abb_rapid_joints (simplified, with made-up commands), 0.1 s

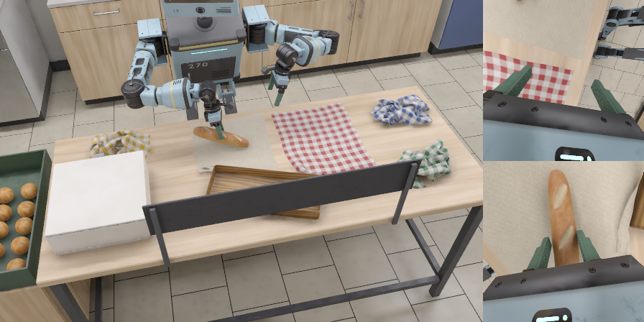R joints 115 21 -84 100 78 -83 -2, 518 -13 69, 18 17 -97, 97 -18 15, 48. L joints 113 65 -67 125 104 -92 -29, 409 247 143, 0 -26 -97, -100 1 0, 110. Torso joints 362. Base. Camera 1980 -170 1386, -69 11 -71, 20 98 -3
T_ROB_R: MoveAbsJ [114.8,20.9,-83.8,100.2,77.6,-83.3,-1.7], v10, fine, tool0;
T_ROB_R: g_MoveTo 47.9;
T_ROB_L: MoveAbsJ [112.8,65.3,-67.3,125.3,104.2,-91.7,-29.1], v10, fine, tool0;
T_ROB_L: g_MoveTo 110.0;
Set_torso [362.1];
Set_base [0.0,0.0,0.0];

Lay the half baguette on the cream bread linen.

T_ROB_R: MoveAbsJ [113.4,19.1,-84.5,100.6,76.7,-81.8,-4.7], v200, fine, tool0;
T_ROB_R: g_MoveTo 46.3;
Set_base [-0.1,-0.2,0.0];
